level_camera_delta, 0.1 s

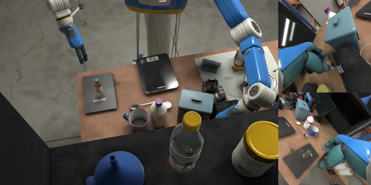R -286 905 760, 0 100 0, 42 0 -91, 49, tips 15 15 124, 21 79 126, 4 79 125. L 277 1053 487, 0 100 0, 93 0 36, 18, tips 15 -30 124, 21 -62 125, 4 -63 125. Base. Camera 1154, -4 85 53, 100 5 0

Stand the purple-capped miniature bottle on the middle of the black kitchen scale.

R499475500500500500500t500500500i500500500m500500500 L500475500500500500485t501484496i500510497m500505498 B500500500
